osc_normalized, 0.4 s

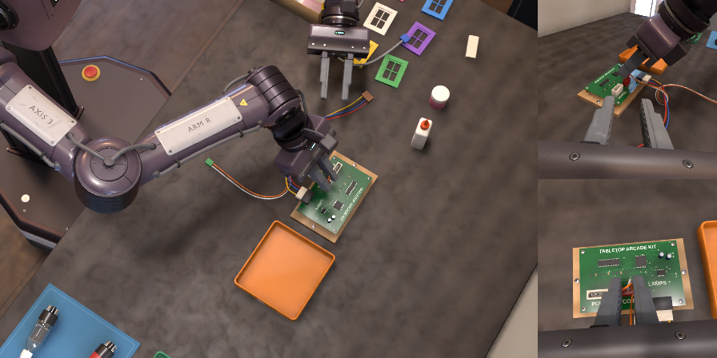R 636 -87 56, 54 -12 -84, -20 -98 0, 12. L 593 59 98, 27 -92 -28, -96 -29 0, 27. Camera 738 -666 1561, -12 34 -93, 93 37 1

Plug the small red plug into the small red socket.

[0.003, 0.001, 0.033, -0.008, -0.006, -0.001, 0.51, 0.002, 0.000, -0.002, 0.000, 0.000, 0.000, 0.51]
